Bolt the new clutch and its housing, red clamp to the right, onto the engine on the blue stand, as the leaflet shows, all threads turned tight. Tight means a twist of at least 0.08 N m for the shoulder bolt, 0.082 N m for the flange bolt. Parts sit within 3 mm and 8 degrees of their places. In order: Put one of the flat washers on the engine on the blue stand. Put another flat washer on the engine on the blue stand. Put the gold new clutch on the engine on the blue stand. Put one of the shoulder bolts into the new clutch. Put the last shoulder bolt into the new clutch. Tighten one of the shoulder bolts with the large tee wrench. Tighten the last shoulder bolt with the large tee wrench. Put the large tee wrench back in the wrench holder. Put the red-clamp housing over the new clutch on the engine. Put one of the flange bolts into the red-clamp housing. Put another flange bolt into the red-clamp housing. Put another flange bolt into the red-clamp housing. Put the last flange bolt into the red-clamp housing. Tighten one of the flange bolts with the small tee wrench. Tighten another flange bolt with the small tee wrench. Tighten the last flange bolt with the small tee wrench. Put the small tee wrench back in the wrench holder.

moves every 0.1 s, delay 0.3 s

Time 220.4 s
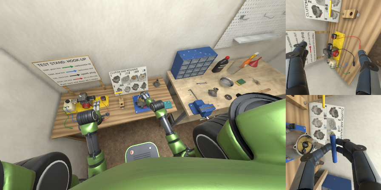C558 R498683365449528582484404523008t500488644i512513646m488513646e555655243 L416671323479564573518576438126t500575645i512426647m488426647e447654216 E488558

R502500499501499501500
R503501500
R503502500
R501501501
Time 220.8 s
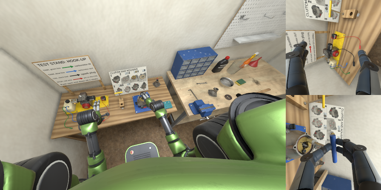C558 R497683365449528582484404523008t500488644i512513646m488512646e555655243 L416671323479564573518576438126t500575645i512426647m488426647e447654216 E488558

R500501500
hold
R499499500
R498497502
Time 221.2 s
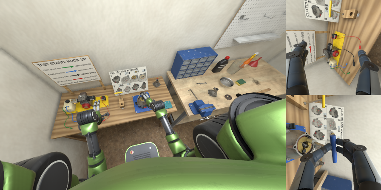C558 R498684365448527581485404522008t500488644i512513646m488512646e555655243 L416671323479564573518576438126t500575645i512426647m488426647e447654216 E488558

R498497503
R498497503
R498498502
R499498502501499500500
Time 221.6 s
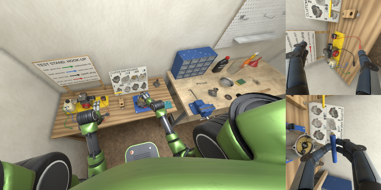C558 R497684366448527581485404522008t500488644i512513646m488512646e555655243 L416671323479564573518576438126t500575645i512426647m488426647e447654216 E488558

R500499501501496499500
R502499500502495498500
R499499499500501500500
R496498500498507502500
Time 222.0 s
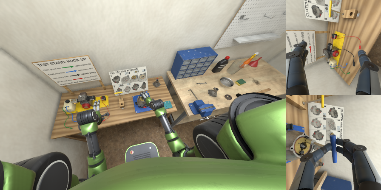C558 R497683367447527581484404521008t500488644i512513646m488513646e554655245 L416671323479564573518576438126t500575645i512426647m488426647e447654216 E488558

R493496505494505498500t500524488i500478489
R492494512491499493500
R490492517488498491500
R489493519485501491500
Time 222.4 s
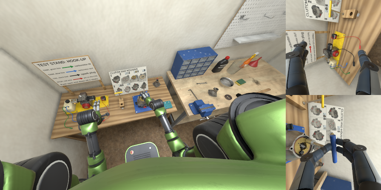C558 R496683368450529582484404524008t500488644i512513646m488513646e554655247 L416671323479564573518576438126t500575645i512426647m488426647e447654216 E488558

R488493518484502491500
R489494517485500490500
R491495515486498490500
R492496513487499491500
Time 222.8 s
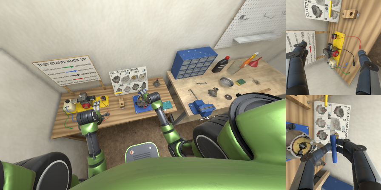C558 R492681373453547575475412539008t500488644i512513646m488513646e548656261 L416671323479564573518576438126t500575645i512426647m488426647e447654216 E488558

R494497508491499494500
R497498503
hold
hold
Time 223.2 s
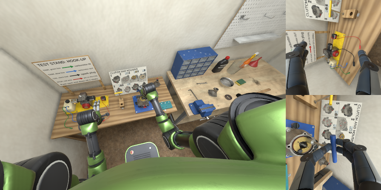C558 R490681378458561567466421551008t500488644i512513646m488512646e543655272 L416671323479564573518576438126t500575645i512426647m488426647e447654216 E488558

hold
hold
hold
R499500499500511500500
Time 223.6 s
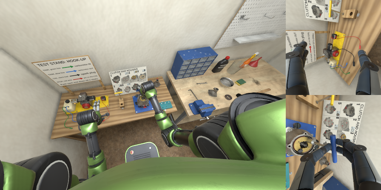C558 R489681378458563565464423552008t500488644i512513646m488512646e541654275 L416671323479564574518576438126t500575645i512426647m488426647e447654216 E488558

R498501500500522500500
R496502500501533500500
R495502501501540500500
R494501503501550500500
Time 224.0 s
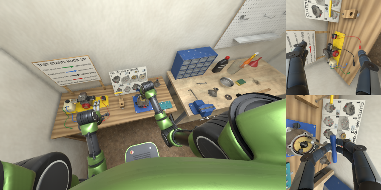C558 R489681378463563568467423554008t500488644i512513646m488512646e541654275 L416671323479564573518576438126t500575645i512426647m488426647e447654216 E488558

R494501505501559500500
R494500508501567500500
R496500509500569500500
R498500508500561500500t500523489m500477488
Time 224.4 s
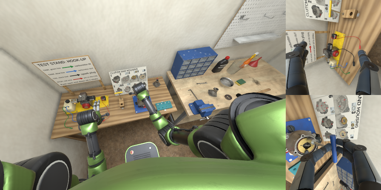C558 R488682380499563578497422563008t500488644i512513646m488513646e537653277 L416671323479564574518577438126t500575645i512426647m488426647e447654216 E488558

R500500505500549501500t500517492i500483492m500482492
R502499502500530501500t500506498i500494498m500494498
R503499500500515501500t500499500i500501500m500501500
Rt500498500i500502500m500502500
